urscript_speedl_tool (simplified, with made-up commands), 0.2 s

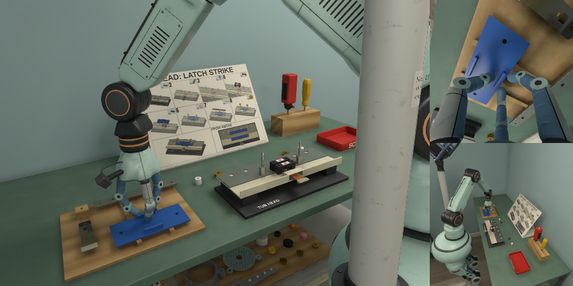R -172 386 548, 1 100 -4, -49 4 87, 26, tips 0 -21 147, 18 11 147, -18 11 146. Base. Camera 422, -2 39 92, 100 4 0

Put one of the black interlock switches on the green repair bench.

speedl(in_tool([-0.003, -0.007, -0.125, 0.00, 0.00, 0.00]), a=5)
rq_move(208)
set_thumb([0.000, 0.000, 0.000])
set_index([0.000, 0.000, 0.000])
set_middle([0.000, 0.000, 0.000])
set_base([0.000, 0.000, 0.00])
